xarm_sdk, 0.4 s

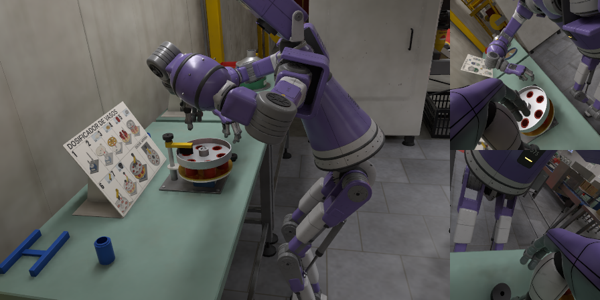R 323 -65 107, 0 0 -100, -75 66 0, 52, tips 15 13 124, 24 80 125, 6 80 125, -10 40 66. L 330 332 333, 0 1 -100, 0 100 1, 45, tips 15 -17 124, 23 -77 125, 6 -77 125, -10 -40 66. Base. Camera -14 1273 713, 24 -87 -43, -97 -23 -8
right.set_servo_cartesian([323.3, -65.1, 106.6, 179.8, 0.0, -131.2])
right.set_gripper_position(460)
right.move_thumb(14.9, 13.4, 124.4)
right.move_index(24.0, 80.4, 125.1)
right.move_middle(6.0, 80.3, 125.2)
right.move_ring(-9.9, 40.1, 66.1)
left.set_servo_cartesian([329.8, 332.0, 333.3, 179.6, 0.2, -179.9])
left.set_gripper_position(398)
left.move_thumb(15.1, -16.9, 124.3)
left.move_index(23.3, -76.6, 125.4)
left.move_middle(6.1, -77.0, 124.8)
left.move_ring(-10.1, -40.4, 65.6)
base.move(0.0, 0.0, 0.0)

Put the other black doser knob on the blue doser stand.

right.set_servo_cartesian([323.1, -65.0, 85.2, 179.9, 0.2, -131.3])
right.set_gripper_position(462)
right.move_thumb(14.9, 13.2, 124.4)
right.move_index(24.0, 80.6, 125.1)
right.move_middle(6.0, 80.4, 125.1)
right.move_ring(-9.9, 40.0, 66.2)
left.set_servo_cartesian([329.7, 332.0, 333.0, 179.6, 0.2, -179.9])
left.set_gripper_position(396)
left.move_thumb(15.3, -16.6, 124.3)
left.move_index(23.2, -76.9, 125.4)
left.move_ring(-10.1, -40.2, 65.4)
